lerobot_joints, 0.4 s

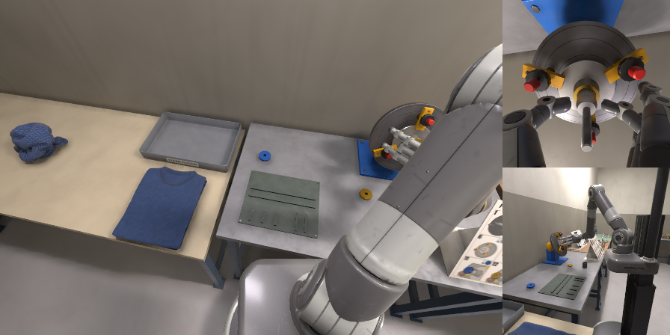R joints 37 34 -24 124 105 74 109, 539 -425 1088, 91 -20 -36, 28 95 16, 48, tips 0 -37 159, 30 99 175, 0 35 161, -30 109 170. Torso joints 834. Base. Head 0 54. Camera 14 156 1694, 59 0 -81, 0 -100 0
{"j1.pos": 37.0, "j2.pos": 33.7, "j3.pos": -24.2, "j4.pos": 124.4, "j5.pos": 105.1, "j6.pos": 74.0, "j7.pos": 108.8, "grip.pos": 32, "thumb_x.pos": 0.0, "thumb_y.pos": -36.6, "thumb_z.pos": 158.7, "index_x.pos": 30.3, "index_y.pos": 98.8, "index_z.pos": 175.1, "middle_x.pos": 0.0, "middle_y.pos": 35.1, "middle_z.pos": 161.5, "ring_x.pos": -30.3, "ring_y.pos": 108.7, "ring_z.pos": 169.8, "t1.pos": 833.9, "forward.pos": 0.0, "left.pos": 0.0, "turn_left.pos": 0.0, "pan.pos": -0.1, "tilt.pos": 53.9}

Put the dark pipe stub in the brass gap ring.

{"j1.pos": 38.8, "j2.pos": 29.6, "j3.pos": -25.8, "j4.pos": 128.3, "j5.pos": 100.3, "j6.pos": 75.1, "j7.pos": 108.5, "grip.pos": 33, "thumb_x.pos": 0.0, "thumb_y.pos": -38.2, "thumb_z.pos": 159.5, "index_x.pos": 30.3, "index_y.pos": 119.0, "index_z.pos": 161.8, "middle_x.pos": 0.0, "middle_y.pos": 35.7, "middle_z.pos": 161.2, "ring_x.pos": -30.3, "ring_y.pos": 124.1, "ring_z.pos": 157.9, "t1.pos": 833.9, "forward.pos": 0.1, "left.pos": 0.0, "turn_left.pos": 0.0, "pan.pos": 0.0, "tilt.pos": 53.8}
